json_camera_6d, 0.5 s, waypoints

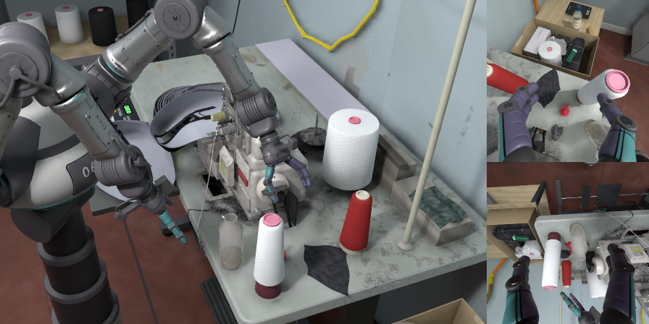R -126 108 971, 41 59 69, -41 -56 72, 83, tips 0 -50 96, 8 49 97, -8 49 97. L 91 54 1024, 38 92 3, -81 36 -46, 67, tips 0 39 96, 8 -39 97, -8 -39 97. Camera 883, 0 -79 -61
{"right": {"position": [-0.126, 0.108, 0.971], "rotation": [-0.816, 0.578, -0.010, -0.407, -0.561, 0.721], "gripper": 0.083, "thumb": [0.000, -0.050, 0.096], "index": [0.008, 0.049, 0.097], "middle": [-0.008, 0.049, 0.097]}, "left": {"position": [0.091, 0.054, 1.024], "rotation": [0.438, -0.149, -0.887, -0.813, 0.355, -0.461], "gripper": 0.067, "thumb": [0.000, 0.039, 0.096], "index": [0.008, -0.039, 0.097], "middle": [-0.008, -0.039, 0.097]}}

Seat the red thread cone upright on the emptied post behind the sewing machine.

{"right": {"position": [-0.126, 0.108, 0.970], "rotation": [-0.816, 0.578, -0.010, -0.407, -0.561, 0.721], "gripper": 0.083, "thumb": [0.000, -0.050, 0.096], "index": [0.008, 0.049, 0.097], "middle": [-0.008, 0.049, 0.097]}, "left": {"position": [0.206, 0.032, 1.099], "rotation": [0.695, -0.329, -0.640, -0.398, 0.565, -0.723], "gripper": 0.070, "thumb": [0.000, 0.040, 0.096], "index": [0.008, -0.040, 0.097], "middle": [-0.008, -0.040, 0.097]}}
